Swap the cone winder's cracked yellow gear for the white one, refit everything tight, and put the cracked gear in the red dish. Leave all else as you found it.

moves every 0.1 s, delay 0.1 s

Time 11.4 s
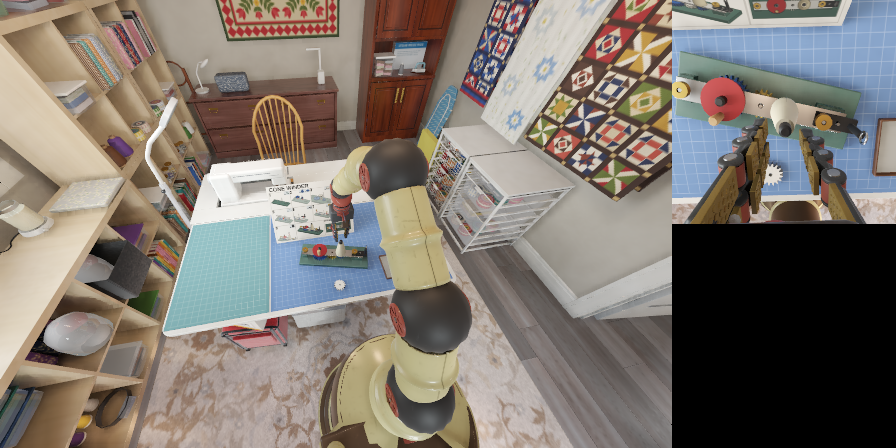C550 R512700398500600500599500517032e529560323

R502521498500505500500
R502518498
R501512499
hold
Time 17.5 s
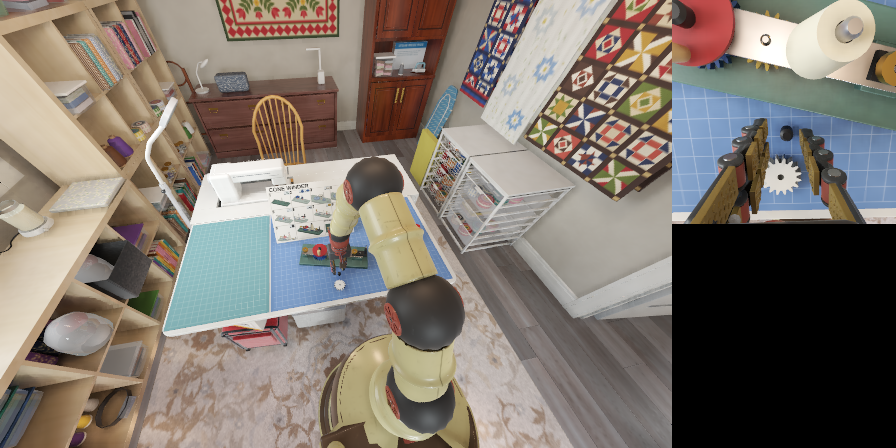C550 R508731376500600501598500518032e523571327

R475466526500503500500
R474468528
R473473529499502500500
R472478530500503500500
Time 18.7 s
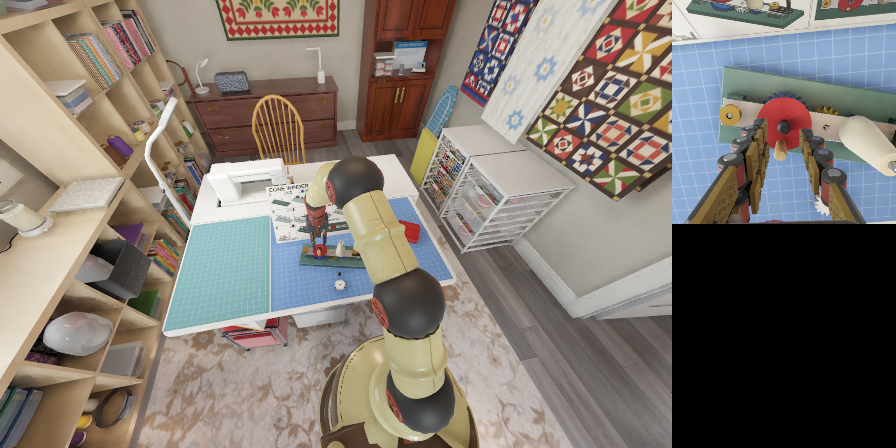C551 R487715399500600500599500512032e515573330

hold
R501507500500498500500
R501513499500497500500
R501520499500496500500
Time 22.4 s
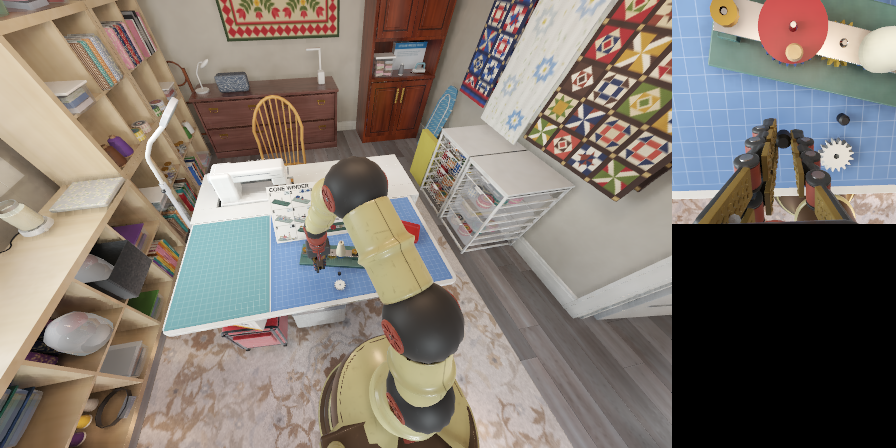C550 R488722369500600501598499518013e514566319

R504531460
R503529470
R503526480
R502520491
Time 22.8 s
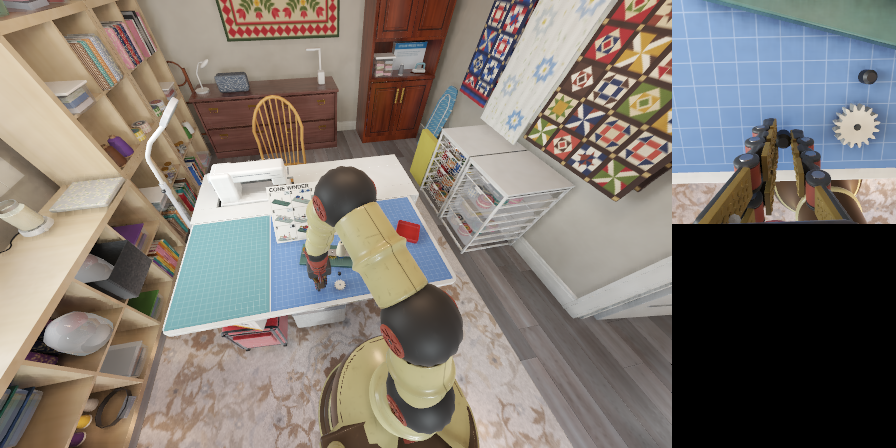C550 R489735355501600500598499519013e509570318

R502514497
R501509500
R501506500
R501504499
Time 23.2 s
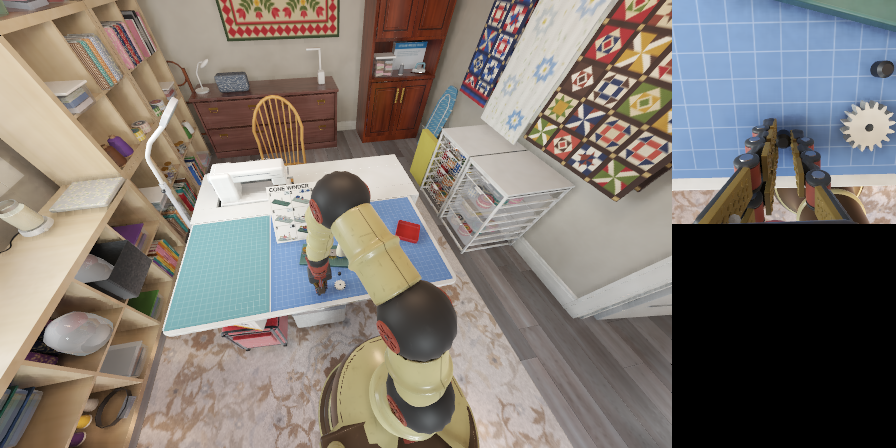C550 R489740353501600500598499519013e507574320

R501503499
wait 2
R501501499500500500540
R501501499500500500540
R501501499500500501540
R501501499500500501540
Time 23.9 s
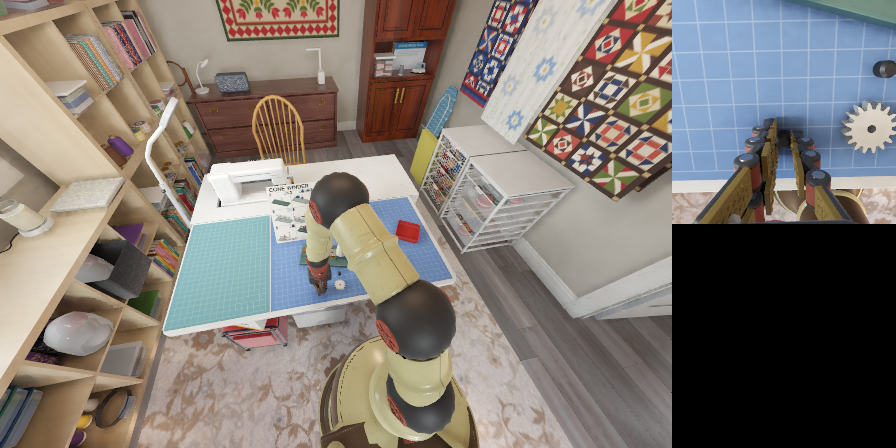C550 R489741353501600500598499519013e507575321

R501501500500500500540
R501501500500500500540
R501500500500500500538
hold
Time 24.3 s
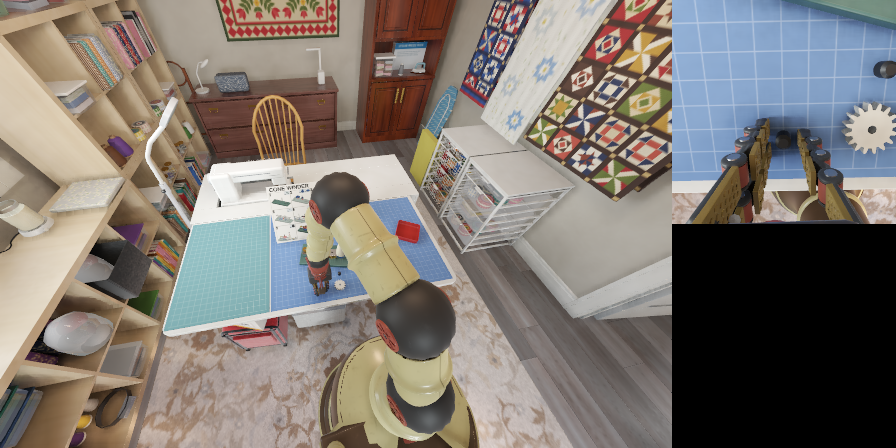C550 R489741353500600500598500519033e507575321

R501500499
hold
hold
hold
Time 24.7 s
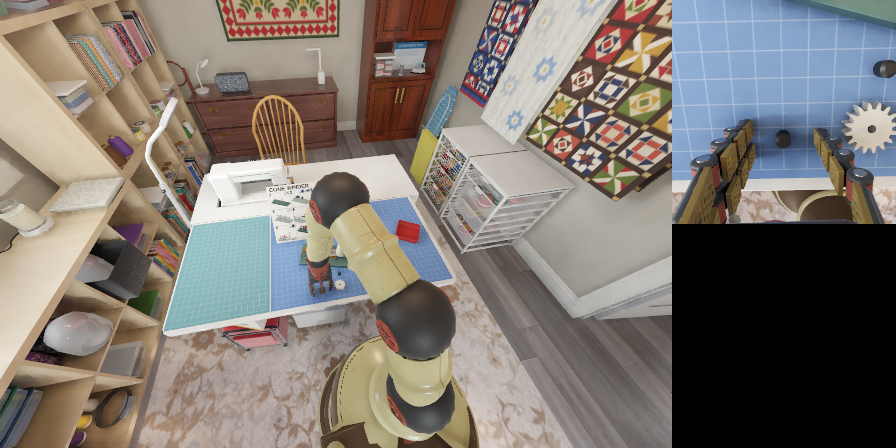C550 R489741353500600500598500519062e507575321

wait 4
R501499500
R501492500
R501483500500501500500
R504474505501507500500
R507469513501515500500
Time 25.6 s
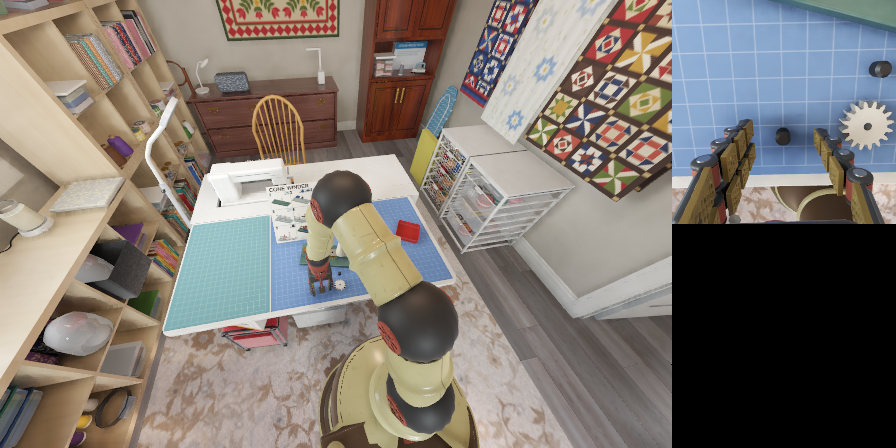C550 R490738353500600500598500518062e508572319

R512467521500525500500
R514467527499532500500
R516468531500536500500
R516470531500537500500
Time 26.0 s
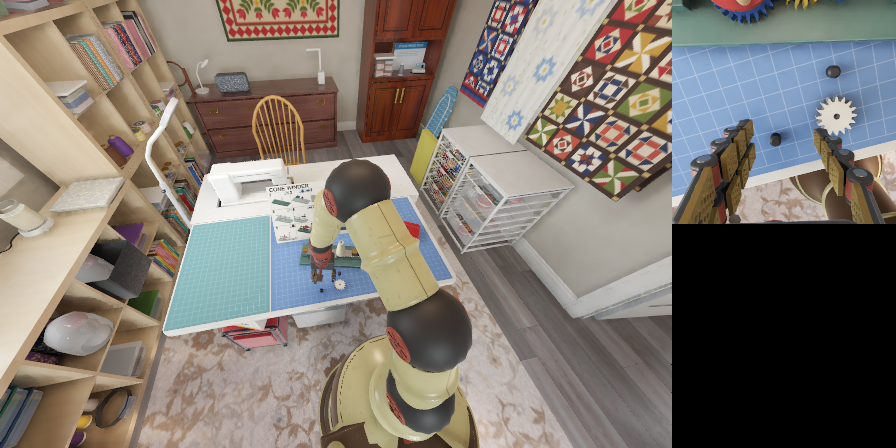C550 R493724361500600500599500487062e515564316

R516472531500538500500
R516474531500539500500
R517476532500539500500
R518477533500539500500
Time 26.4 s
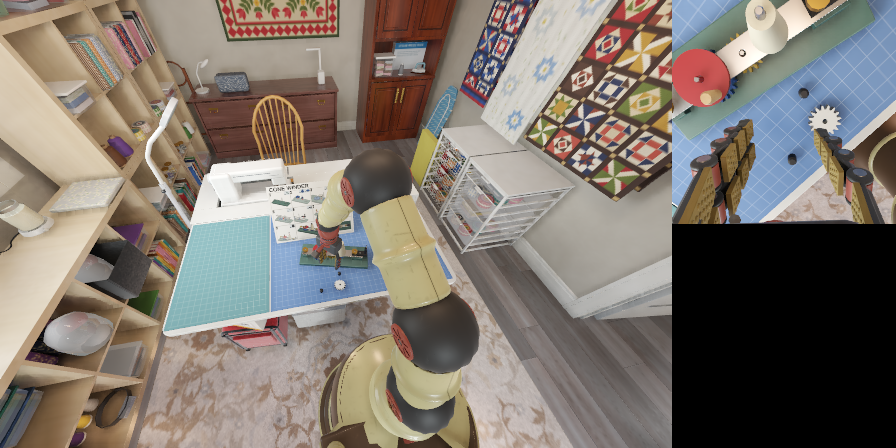C550 R500712374500600500578500438062e522560316

R518479534500540499500
R518482533500541499500
R517489532501540500500
R516495530501536500500
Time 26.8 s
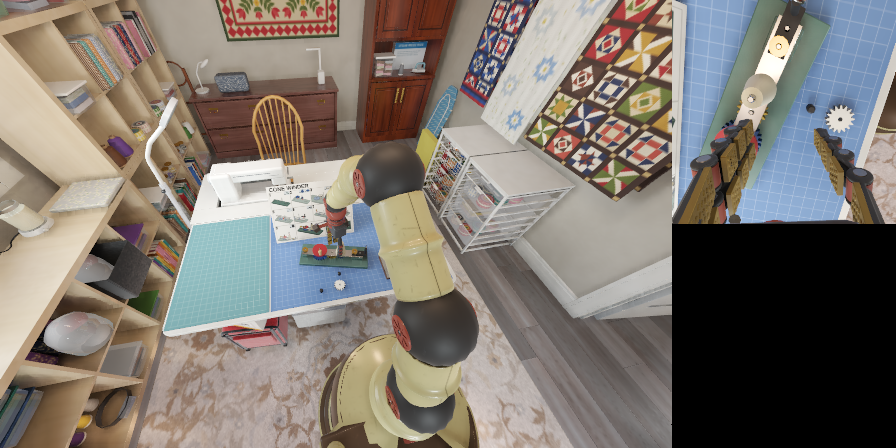C550 R507703387500600499532499405062e527559318

R512505521501526500500
R507512512501515500500
R504511503500506500500
hold
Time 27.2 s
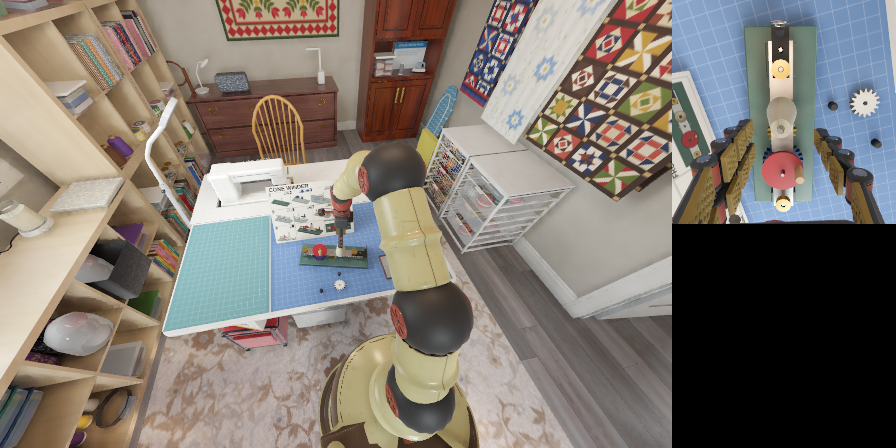C551 R511704396500600500493500400062e529562323

R500500499501500500500
hold
hold
R501509500
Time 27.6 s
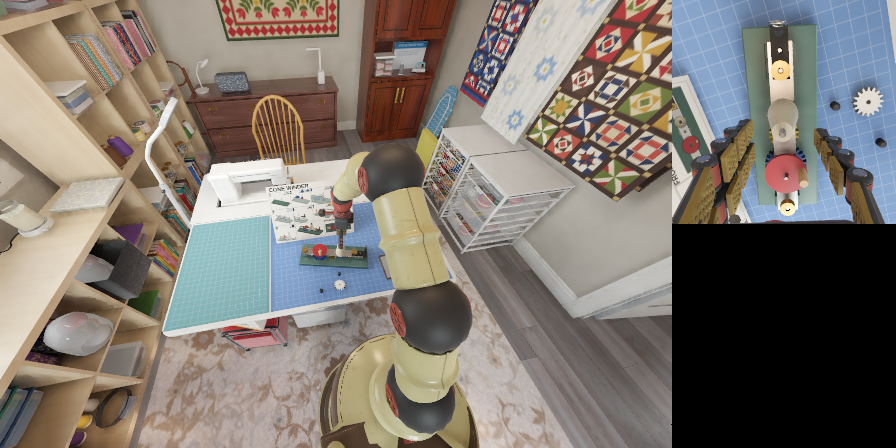C550 R512705397500600500492500400062e529563324

R502519500
R502530499
R501534499
R501536499
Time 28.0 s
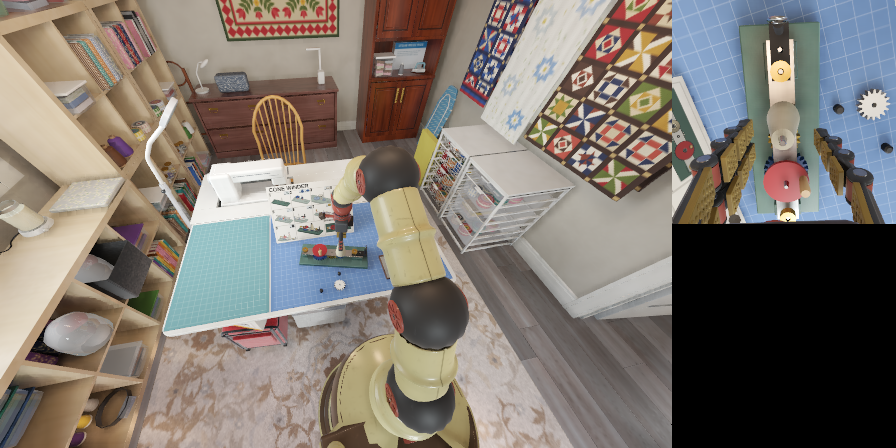C550 R512712397500600500492500400062e528567327

R501534498
R501526499
R501516500
R501508499
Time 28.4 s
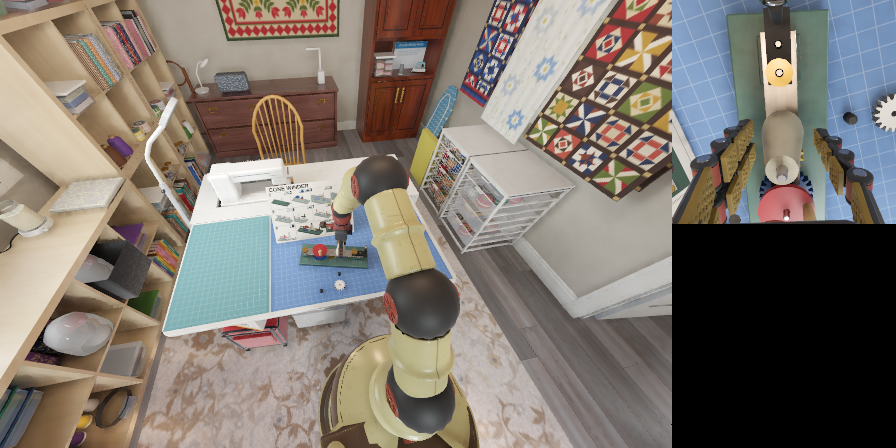C551 R512725397500600500492500400062e527575333

hold
hold
hold
R501501499500500500474
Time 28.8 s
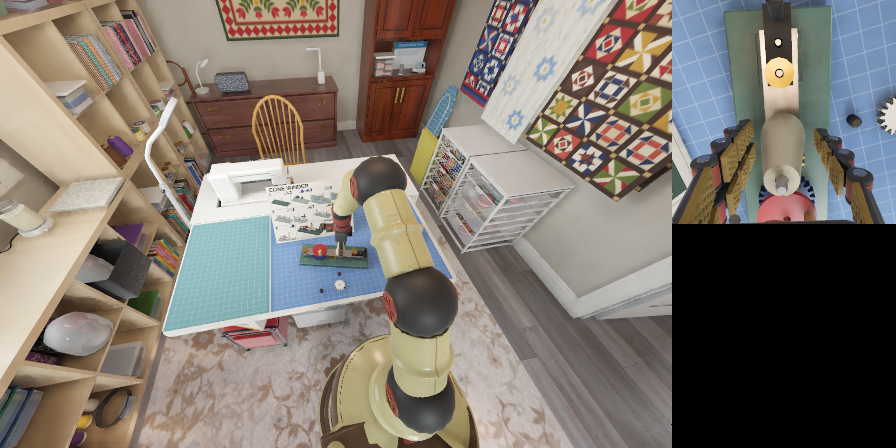C550 R512727397500600500492500400062e526576334

hold
hold
hold
hold
hold
